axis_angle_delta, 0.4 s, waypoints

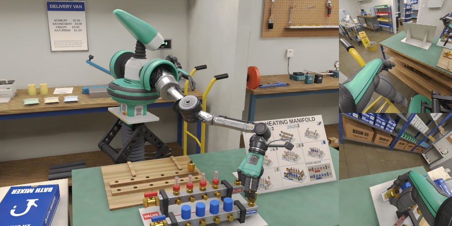R 12 -878 111, 0 -1 -100, -91 -42 0, 24, tips 16 27 124, 23 66 125, 6 66 125, -10 42 56, -22 41 51. L 336 21 263, -39 -37 -84, -66 75 -3, 96, tips 15 12 123, 21 -106 124, 4 -106 125, -13 -107 122, -28 -104 102. Base. Camera -765 -1533 724, 51 80 -31, 84 -54 1

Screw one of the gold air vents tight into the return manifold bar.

right position: -0.1 0.0 0.1; rotation: 0.01 0.00 1.00 2.5; gripper: 1.1; thumb: 0.0 -0.1 0.0; index: 0.0 0.1 0.0; middle: 0.0 0.1 0.0; ring: 0.0 0.1 -0.1; little: 0.0 0.0 0.0
left position: 0.0 0.0 0.0
base: 0.0 0.0 0.0
